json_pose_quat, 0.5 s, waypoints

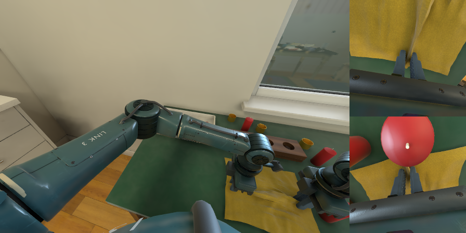R 330 -355 13, 0 0 -100, -99 10 0, 11. L 345 -153 13, 0 -1 -100, -100 10 0, 12. Base. Camera 112 17 482, 77 15 -62, 19 -98 0
{"right": {"position": [0.330, -0.355, 0.013], "rotation": [0.001, 0.670, -0.742, 0.001], "gripper": 0.011}, "left": {"position": [0.345, -0.153, 0.013], "rotation": [0.004, 0.671, -0.741, 0.004], "gripper": 0.012}, "base": [0.000, 0.000, 0.000]}

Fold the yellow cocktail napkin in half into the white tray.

{"right": {"position": [0.331, -0.354, 0.015], "gripper": 0.005}, "left": {"position": [0.346, -0.153, 0.015], "rotation": [0.003, 0.672, -0.741, 0.003], "gripper": 0.006}}
